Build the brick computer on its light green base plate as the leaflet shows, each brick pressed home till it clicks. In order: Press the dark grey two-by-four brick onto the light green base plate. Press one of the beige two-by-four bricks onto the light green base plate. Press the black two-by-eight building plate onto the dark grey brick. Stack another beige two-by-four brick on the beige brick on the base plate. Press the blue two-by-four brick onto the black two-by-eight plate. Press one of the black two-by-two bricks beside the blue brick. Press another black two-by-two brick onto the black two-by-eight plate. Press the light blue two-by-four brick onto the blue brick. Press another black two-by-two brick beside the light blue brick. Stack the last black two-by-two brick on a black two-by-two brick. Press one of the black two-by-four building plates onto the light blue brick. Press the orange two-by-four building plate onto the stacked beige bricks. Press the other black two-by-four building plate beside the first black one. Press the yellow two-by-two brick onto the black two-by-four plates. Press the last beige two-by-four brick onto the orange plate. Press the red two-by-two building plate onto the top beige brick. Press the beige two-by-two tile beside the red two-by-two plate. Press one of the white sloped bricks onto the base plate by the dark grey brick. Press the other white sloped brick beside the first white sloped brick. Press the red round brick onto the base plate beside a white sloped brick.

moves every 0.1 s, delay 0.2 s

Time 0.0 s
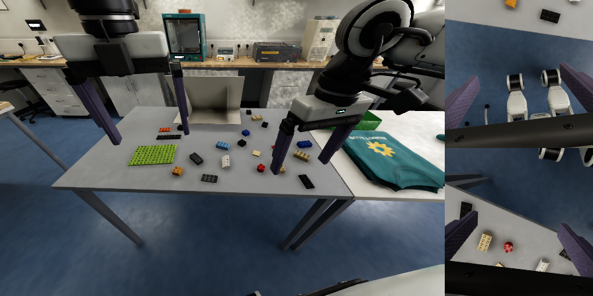C541 R549566310500600500403500475128e618511284 L463544311500600500597500525128e410489260 E486541

hold
B502500504
B507500515
B514500529
L498501501 B521501542
R498500501 B527501553
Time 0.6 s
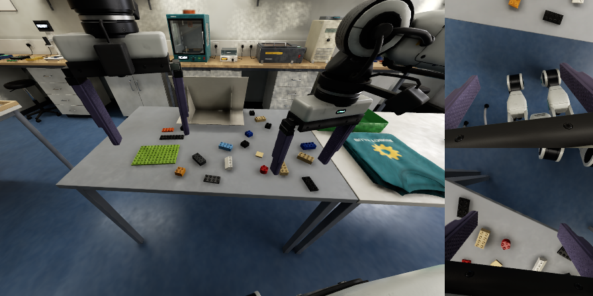C541 R549566310500600500403500475128e618511282 L463544312500600500597500525128e410489261 E486541

R498500501 B531502562
B533502568
B534502571
B534502571
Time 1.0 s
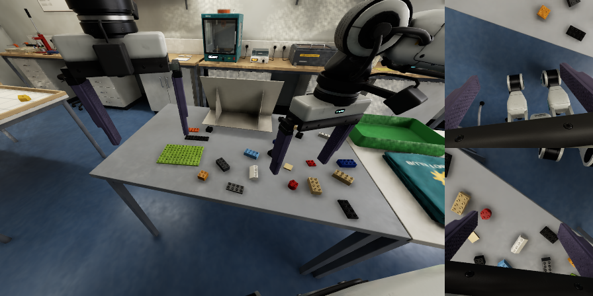C541 R548566311500600500403500475128e617511284 L463544311500600500597500525128e410489260 E486541

B533502567
B530502560
B525502551
B519501540
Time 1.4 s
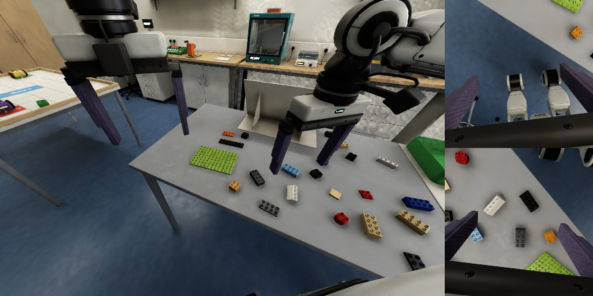C541 R548566310500600499403500475128e617511284 L463544311500600500597500525128e410489260 E486541

B513500527
R501500499 B506500513
R502500499 L502499500 B505500497
B512500479
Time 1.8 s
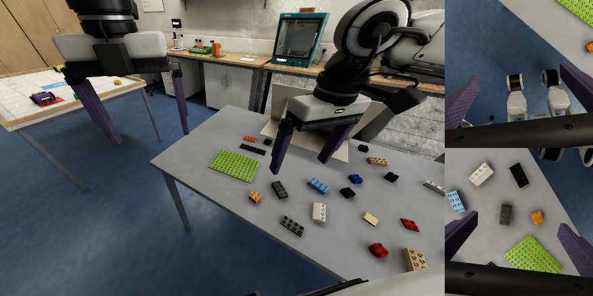C541 R548566310500600499403500475128e617511284 L463544311500600500597500525128e410489260 E486541

B523499463
R501501502 B533499449
B539498440
L501500500 B542498437
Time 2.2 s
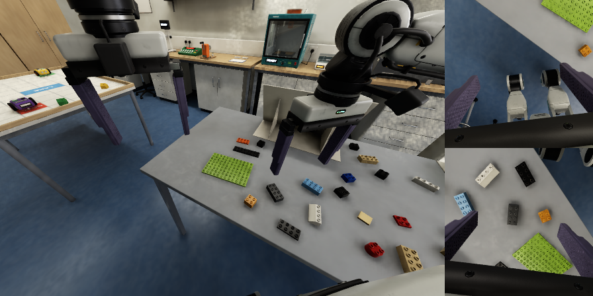C541 R549566310500600500403500475128e617511284 L463544312500600500597500525128e409489257 E486541

B540498440
B534498447
B526498459
B516499475
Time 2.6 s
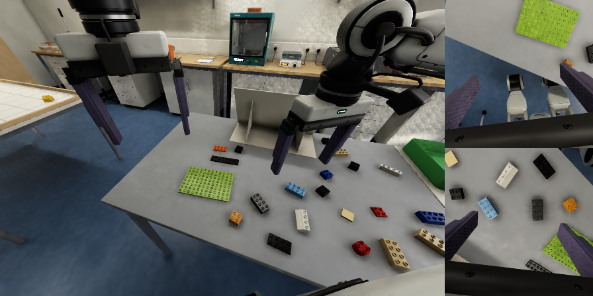C541 R549566310500600500403500475128e617511283 L464544311500600500597500525128e410488256 E486541

L499500499
R499499499
R499499499
hold
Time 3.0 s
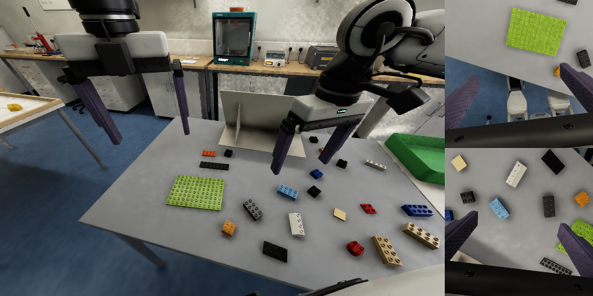C541 R549566310500600500403500475128e618511283 L463544311500600500597500525128e410488260 E486541

R500501501
hold
hold
E496500
E476500
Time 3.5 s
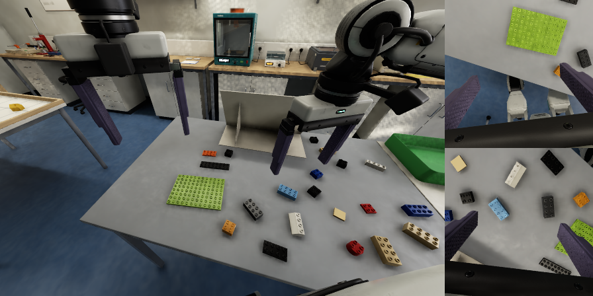C541 R549566310500600500403500475128e618511284 L463544312500600500597500525128e410489260 E486541

E447500
E422500
E414500
E429500
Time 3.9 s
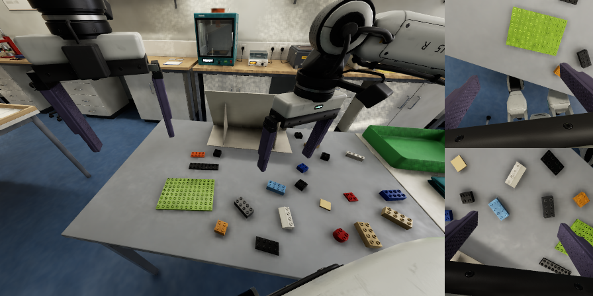C541 R537566316500600500407500462128e609511299 L452544306500600500593500538128e406489248 E478541

hold
hold
hold
hold
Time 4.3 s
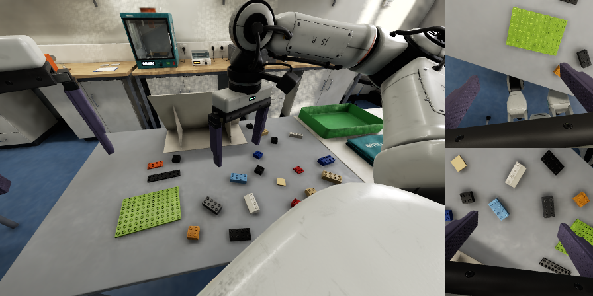C541 R510566323500600500422500437128e584511327 L432544289500600500578500563128e404489220 E461541

hold
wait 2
R498498505501505501500
R495495511502512501500
R492492520502521502500
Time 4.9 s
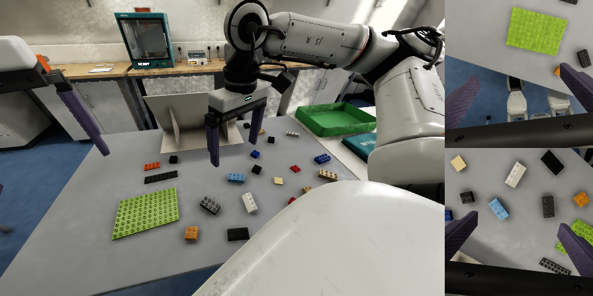C541 R509566323500600500422500438128e583511327 L431544288500600500578500563128e404489219 E461541

R489489528503529504500
R487487532504534506500
R485486534504536506500e493491500
R485485535503536507500e492489499
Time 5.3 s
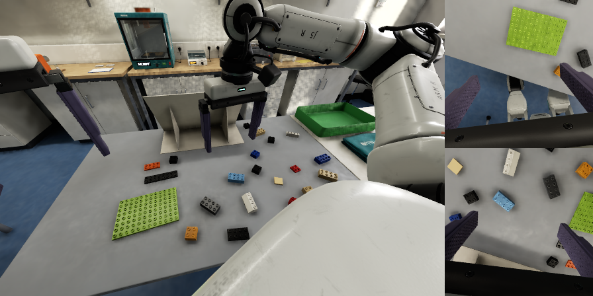C541 R505562333496600505405498470128e581510328 L431544288500600500578500563128e404489219 E461541

R485485534503536508500
R486486534502536509500
R486486535502535509500
R486485535501535510500
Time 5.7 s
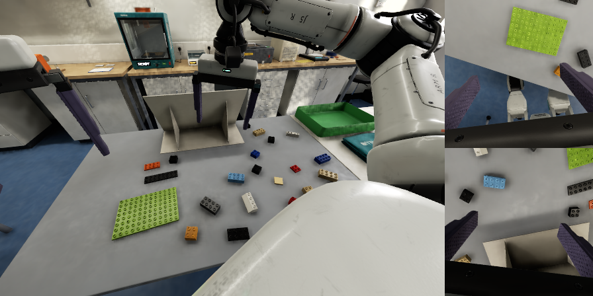C541 R498555348490599513404487526128e577506328 L431544288500600500578500563128e404488219 E461541

R485485534501535511500e489491500
R485485535500535511500
R486485535500535512500
R486486534499535513500
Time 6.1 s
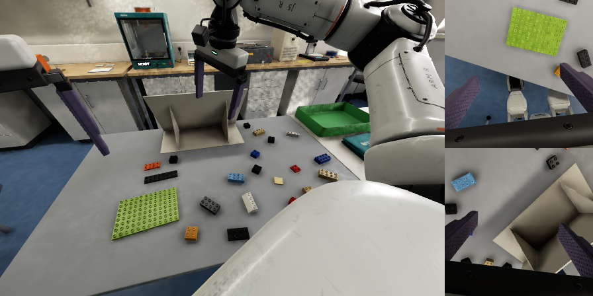C541 R492549364484597520435475571128e571502328 L431544288500600500578500563128e404488219 E461541

R485485534499534514500
R485485535499534514500
R486485535498534515500e483493500
R486485534497533516500
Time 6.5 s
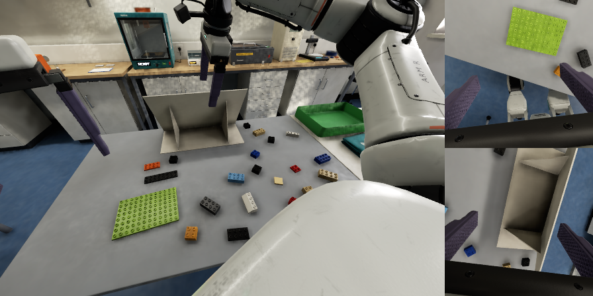C541 R485542380478594528486469594128e564500329 L431544288500600500578500563128e404488219 E461541

R486484534497532516500
R486486533496531516500
R487487530496529516500
R490490523498521512500
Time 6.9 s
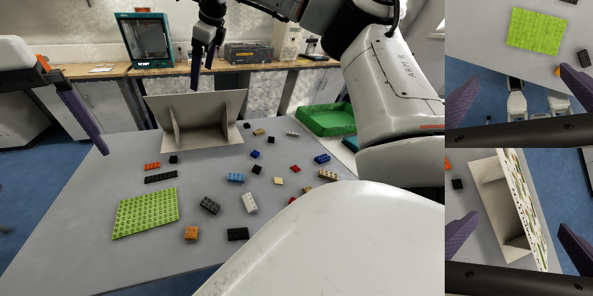C541 R479535395473590535541478588128e554498330 L431544288500600500578500563128e404488219 E461541

R494493514499513507500
R497497506500506503500
hold
R500500501
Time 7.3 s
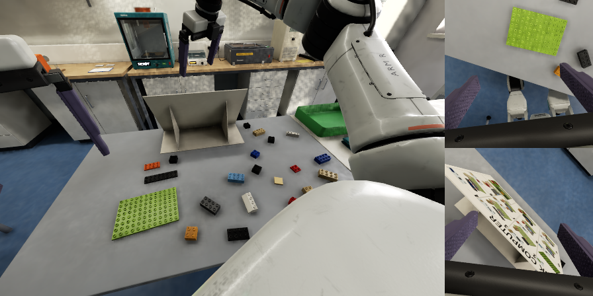C541 R476532403470587539566490574128e549498330 L431544288500600500578500563128e404488219 E461541

hold
hold
R501505492499500499460 L498504494500500500460
R503511482498499498460 L495510486500500500460
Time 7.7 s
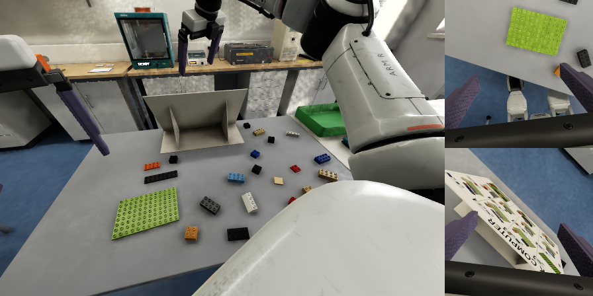C541 R475531404470587540567490573128e548498330 L431544288500600500578500563128e404488219 E461541

R505518467496499497460 L490517475500500500460
R506525455495498495500 L487524466500500500460
R507530448493498494460e524501498 L484528459500500500460
R508532445492498494460e521501498 L483530457500500500469
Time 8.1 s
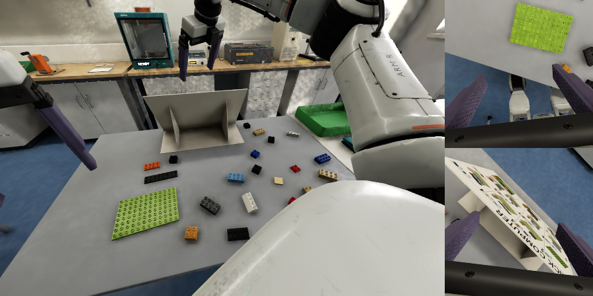C541 R477538393473589536566490574101e557499330 L428549280500600500578500563083e397492210 E461541

R509533444492498494465e517503499 L485532459
R509532444492498494500e513504499 L487533463
R508532444492497494500e508504500 L489534470
R508532444492497493500e505503500 L491534478
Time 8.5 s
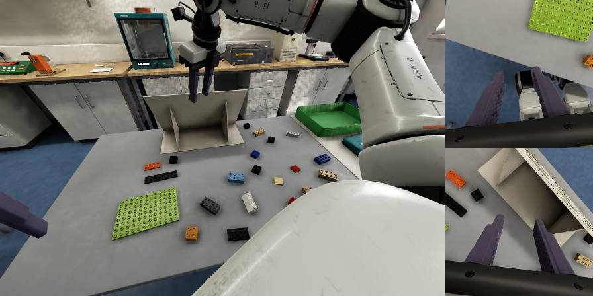C541 R480550372479594528563491577045e564500329 L422562264500600501578500563045e389497196 E461541

R509533444492498493500 L495533487
R509532444492498494500 L498529495e496510498
R508532444492498494500 L499520499e498504501
R508532445492498494500 L500512499
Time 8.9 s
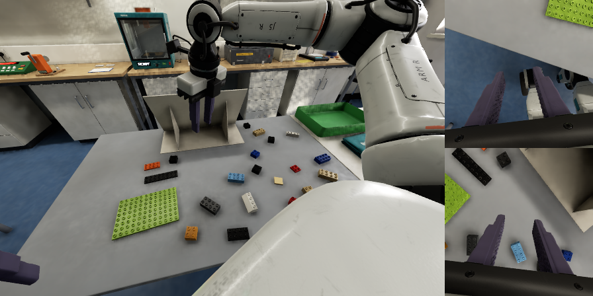C541 R484564347487598517560494580045e567501329 L418577254500600501578500563045e385506186 E461541

R507533449492498495500 L500506500
R506535454493498495500
R505538464495498496500
R504540474496499498500e488510506
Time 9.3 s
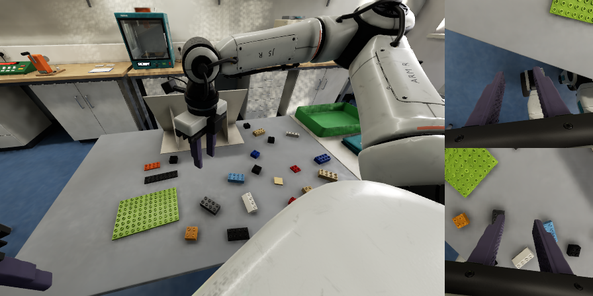C541 R487579323495600507557497582045e564503330 L418583253500600500578500563045e384507187 E461541

R503540484497499499500e488510505
R501538492498499499500
R500535497
R500531499
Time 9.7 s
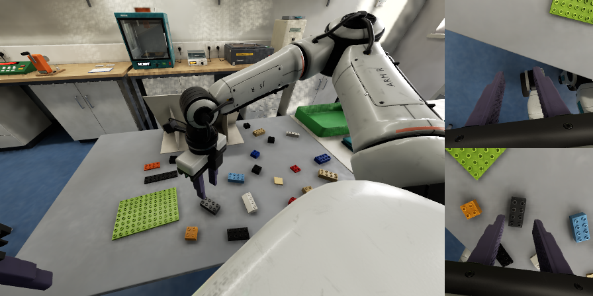C541 R489598310500600501555499583045e556508334 L418583253500600500578500563045e384507187 E461541

R500523500
R500514500
R500506500
hold
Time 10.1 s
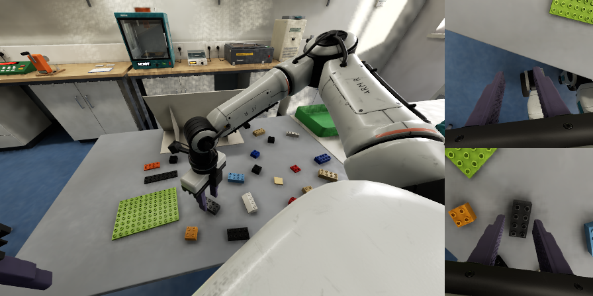C541 R489611310500600500555500583045e553513335 L418583253500600500578500563045e384507187 E461541

R500500500
hold
R500501500
R501503500
R502506500
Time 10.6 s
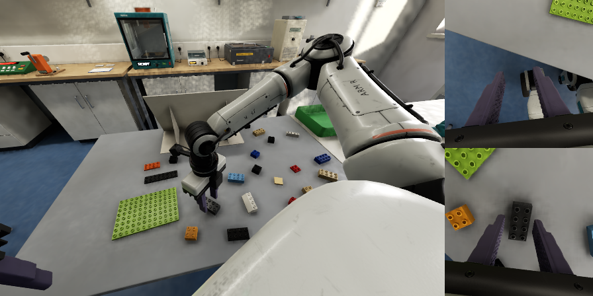C541 R489612310500600500555500584045e553514335 L418583253500600500578500563045e384507187 E461541

R502505500
hold
hold
R500500500500499500460
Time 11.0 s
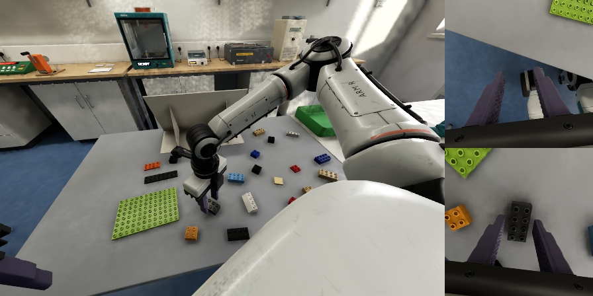C541 R490613310500600500555500583045e553515336 L418583253500600500578500563045e384507187 E461541

R500500500500499500460
R500500500500500500460
hold
hold
R500500500500500500471
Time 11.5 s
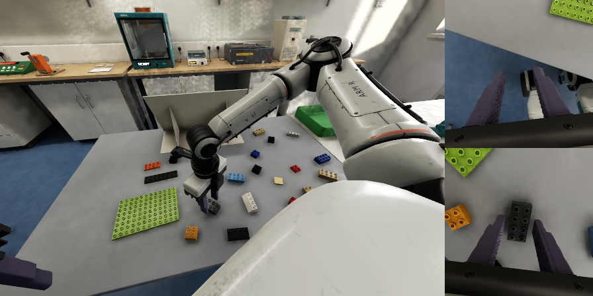C541 R490613310500600500554500584040e553515336 L418583253500600500578500563045e384507187 E461541

R499499500
R495493499500497500500
R486487498500492500500
R468487494500481500500e469491497
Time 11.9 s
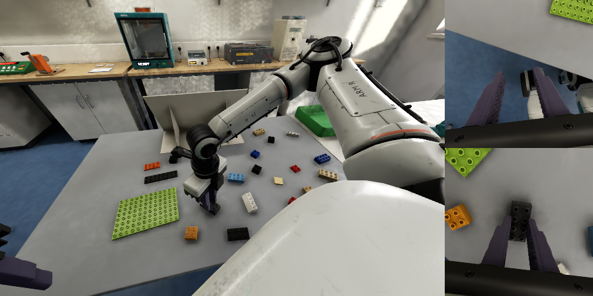C541 R490613310500600500555500584025e553515336 L418583253500600500578500563045e384507187 E461541

R451490490500470500500
R442491488500465500500
R440492488500464501500
R442495488500465501500
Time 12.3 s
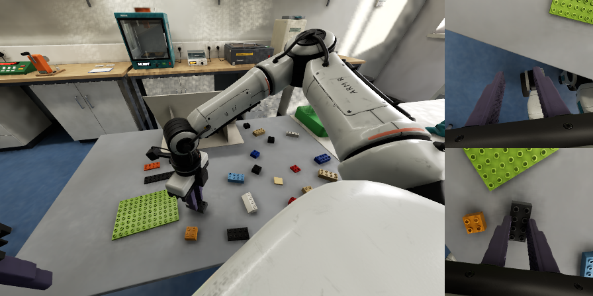C541 R473608307501600500522500598025e534512333 L418583253500600500578500563045e384507187 E461541

R449499490500469501500
R468504494500481502500
R487508498500492502500
R497506500
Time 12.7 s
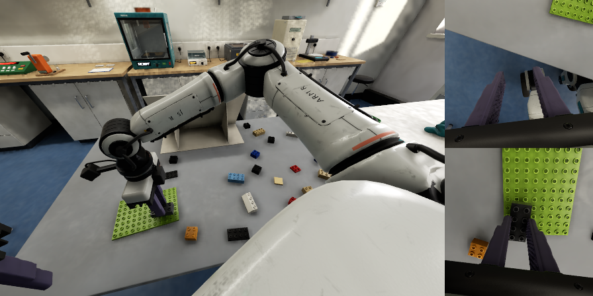C541 R450606301501600499474501596025e516517328 L418583253500600500578500563045e384507187 E461541

hold
hold
R500504501
R500508501501499500500
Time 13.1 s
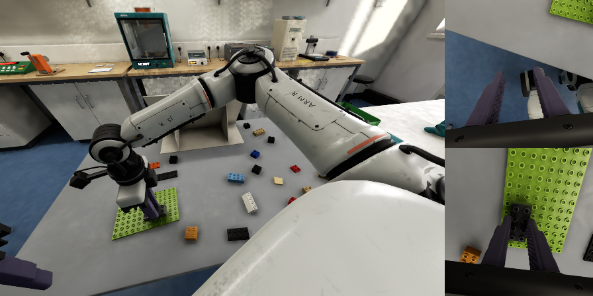C541 R448608301500600499470500595025e515518328 L418583253500600500578500563045e384507187 E461541

R500508500
R501507500
R501509500
R501514500
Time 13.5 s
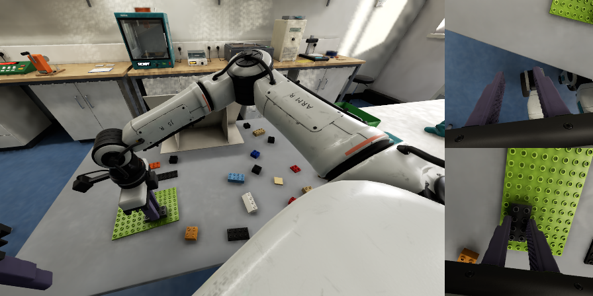C541 R448611301499600500469499595025e514519328 L418583253500600500578500563045e384507187 E461541

R501519500e496506499
R501523500
R501524500499500499500
hold
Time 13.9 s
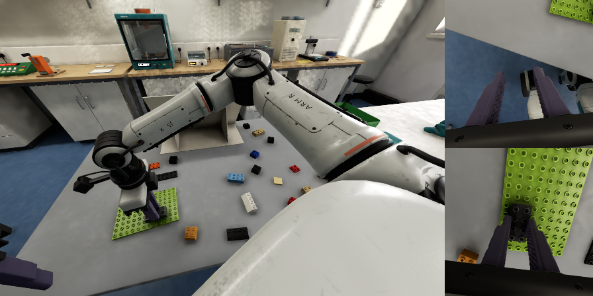C541 R447611302499600501469499595025e513519328 L418583254499600500578500563045e383508188 E461541

hold
R501511500
R501501500
R501496500
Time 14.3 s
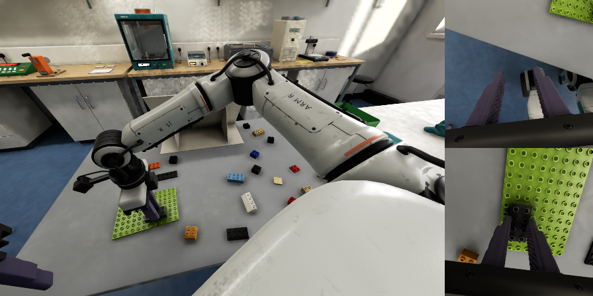C541 R447611302500600501469499595025e513519328 L418583253499600500578500563045e383507188 E461541

R501493500
hold
hold
hold
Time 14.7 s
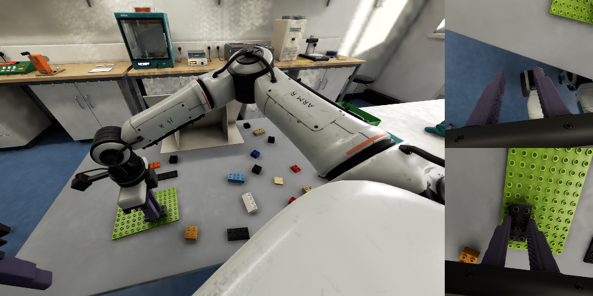C541 R448609301500600500469500595025e514518327 L418583253500600500578500563045e384507187 E461541

R500502500
R500504500
R500505500
R500506500
R500510500
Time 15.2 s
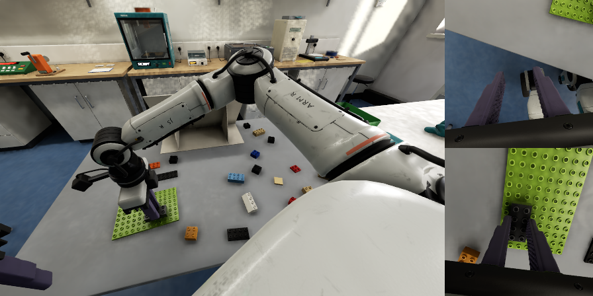C541 R448610301500600500469500595025e514518327 L418583253500600500578500563045e384507187 E461541

R500513500
R500518501
R500520501
hold
